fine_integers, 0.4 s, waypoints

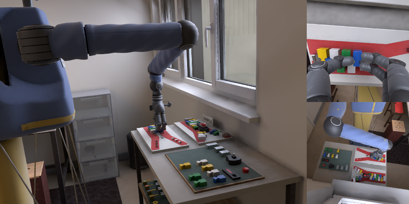R 659 90 39, -1 -1 -100, -15 -99 1, 16, tips 0 -22 159, 15 17 160, -15 16 160. Camera 59 -1309 537, 37 90 -21, 92 -39 -7
65888,9040,3880,31257,-2315,-122,1564,0,-2173,15909,1517,1714,16018,-1517,1567,16050

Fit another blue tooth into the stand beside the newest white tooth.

65864,8961,4193,31259,-2311,-124,2742,0,-2866,15960,1517,2414,16027,-1517,2364,16060
